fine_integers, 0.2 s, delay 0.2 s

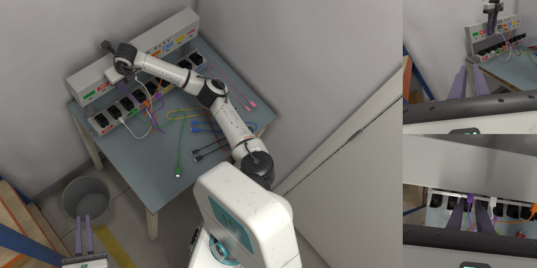R 597 -458 966, 18 -10 -98, -48 -87 0, 26. L 496 43 966, 51 -84 -17, -86 -51 -3, 16. Base. Camera 185 185 2254, 5 -40 -91, -93 -35 10
59696,-45779,96583,29752,-7683,3114,2572,49600,4262,96580,17446,-10216,15016,1647,0,0,0

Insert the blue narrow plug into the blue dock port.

53418,-46366,98139,30514,-5141,3037,1972,49582,4270,96592,17446,-10216,15019,1647,3,0,1
